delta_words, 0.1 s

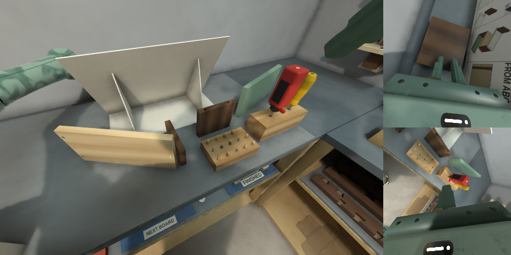R 175 47 180, 6 82 57, 8 -58 81, 0. L -278 330 511, 56 77 31, 47 1 -88, 20. Base. Head 5 46. Camera 373, 0 72 70, 100 0 0

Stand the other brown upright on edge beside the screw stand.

R left 1 away 1 tipaway 0 L left 31 down 8 near 14 tipnear 1 tipleft 1 B500500500
